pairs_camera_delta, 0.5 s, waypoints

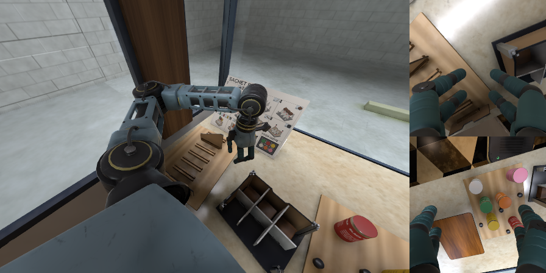R 426 295 35, 0 71 71, -57 -58 58, 112, tips 19 -66 131, 19 66 131, -19 66 131, -19 -66 131. L 122 65 504, 0 70 71, 27 68 -68, 33, tips 19 25 131, 19 -24 131, -19 -25 131, -19 25 131. Base. Head 55 45. Camera 567, 0 -71 -71

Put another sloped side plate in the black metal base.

R: position x=+0 y=-1 z=+0 rotation rx=-0.1 ry=+0.0 rz=+0.0 | L: position x=-57 y=-97 z=+124 rotation rx=-0.2 ry=+32.8 rz=+32.7 grip=+1 thumb thumb_x=+0 thumb_y=+1 thumb_z=+0 index index_x=+0 index_y=+0 index_z=+0 middle middle_x=+0 middle_y=+0 middle_z=+0 ring ring_x=+0 ring_y=+0 ring_z=+0 | base forward=+0 left=+0 turn_left=+0.0
